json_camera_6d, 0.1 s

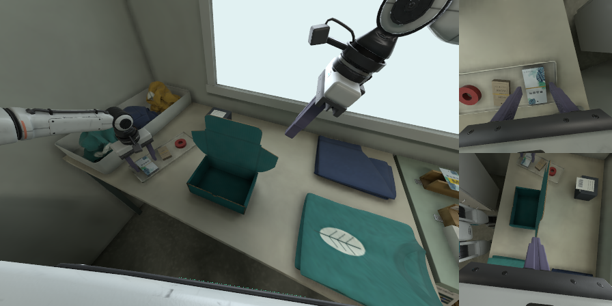R 165 -56 407, -28 53 80, 40 -69 60, 0. L -378 45 688, -11 59 80, -64 57 -51, 73. Base. Head 7 49. Camera 578, 0 -66 -75
{"right": {"position": [0.165, -0.056, 0.407], "rotation": [-0.874, -0.486, 0.015, 0.397, -0.695, 0.600], "gripper": 0.000}, "left": {"position": [-0.378, 0.045, 0.688], "rotation": [0.758, 0.572, -0.313, -0.642, 0.571, -0.511], "gripper": 0.073}, "base": [0.000, 0.000, 0.000], "head": [0.116, 0.850]}

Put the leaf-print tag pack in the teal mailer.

{"right": {"position": [0.165, -0.055, 0.407], "rotation": [-0.874, -0.486, 0.015, 0.397, -0.695, 0.600], "gripper": 0.000}, "left": {"position": [-0.378, 0.053, 0.696], "rotation": [0.758, 0.574, -0.311, -0.643, 0.574, -0.508], "gripper": 0.073}, "base": [0.000, 0.000, 0.000], "head": [0.117, 0.847]}
